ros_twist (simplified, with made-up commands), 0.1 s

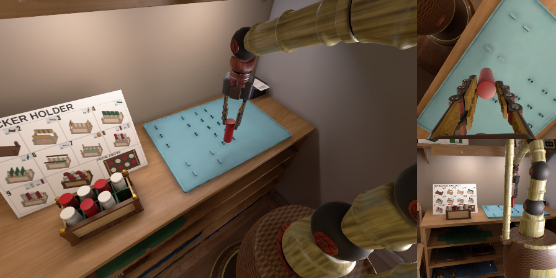R 487 8 986, 1 -1 -100, 72 70 0, 33. Base. Camera 58 383 1458, 58 -38 -72, -49 -87 7

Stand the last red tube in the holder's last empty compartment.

twist: {linear: {x: -0.078, y: 0.278, z: 0.047}, angular: {x: 0.00, y: 0.00, z: 0.00}}
gripper: {position: 0.000}
cmd_vel: {linear: {x: 0.000, y: 0.000}, angular: {z: 0.00}}
